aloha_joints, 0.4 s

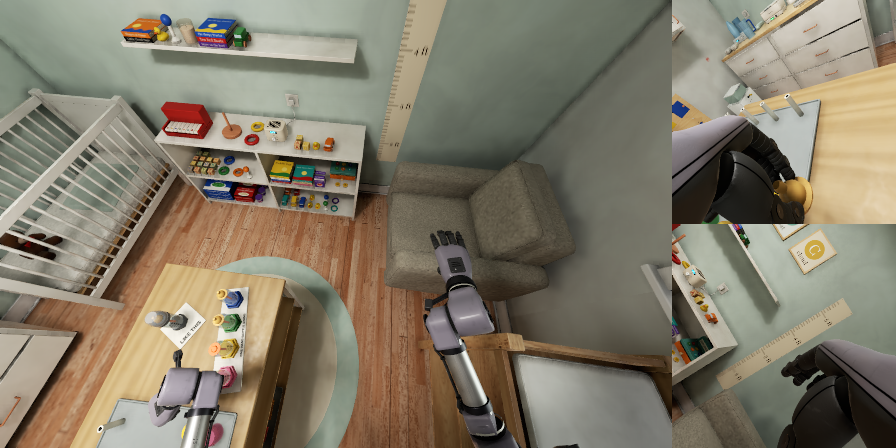R joints -25 12 128 -25 -43 16, 408 -369 1163, 42 -38 -82, 89 2 45, 96, tips 15 -12 123, 26 105 124, 5 106 125, -16 106 122, -40 102 103. L joints -27 18 102 -16 -92 120, 195 475 948, 0 0 -100, 37 -93 0, 19, tips 16 -28 124, 22 -64 125, 5 -60 126, -12 -43 56, -28 -40 50. Torso joints 784. Base. Camera 224 -12 1800, 48 -9 -87, -19 -98 0
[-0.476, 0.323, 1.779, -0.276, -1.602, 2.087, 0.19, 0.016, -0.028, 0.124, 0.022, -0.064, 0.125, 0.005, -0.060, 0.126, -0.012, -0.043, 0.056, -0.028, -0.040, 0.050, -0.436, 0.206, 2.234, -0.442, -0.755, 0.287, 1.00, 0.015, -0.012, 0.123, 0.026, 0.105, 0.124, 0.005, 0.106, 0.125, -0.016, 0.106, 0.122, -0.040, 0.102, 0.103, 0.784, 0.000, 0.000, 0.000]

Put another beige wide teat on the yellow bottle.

[-0.235, 0.120, 1.706, -0.480, -1.716, 1.941, 0.04, 0.016, -0.037, 0.122, 0.022, -0.060, 0.124, 0.005, -0.054, 0.123, -0.012, -0.042, 0.056, -0.027, -0.040, 0.051, -0.436, 0.207, 2.234, -0.440, -0.756, 0.288, 1.00, 0.015, -0.012, 0.123, 0.026, 0.105, 0.124, 0.005, 0.106, 0.125, -0.016, 0.106, 0.122, -0.040, 0.102, 0.103, 0.784, 0.000, 0.000, 0.000]
